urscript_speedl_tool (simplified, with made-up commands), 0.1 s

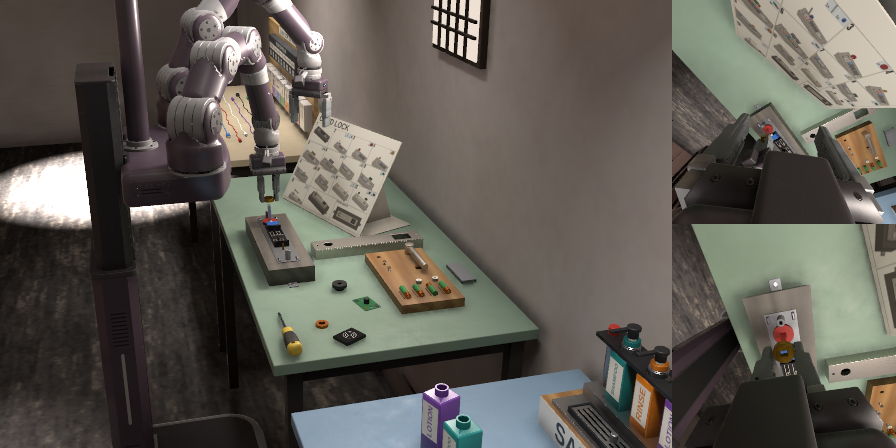R -192 807 2203, 0 100 1, 97 -1 25, 30. L -77 624 2344, -1 100 -1, 88 0 -47, 94. Base. Camera 938, 0 38 93, 100 0 0

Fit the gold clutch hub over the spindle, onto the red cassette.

right: speedl(in_tool([-0.008, 0.006, 0.021, 0.00, 0.00, 0.00]), a=5)
right: rq_move(255)
left: speedl(in_tool([0.000, 0.000, 0.000, 0.00, 0.00, 0.00]), a=5)
left: rq_move(0)
set_base([0.000, 0.000, 0.00])
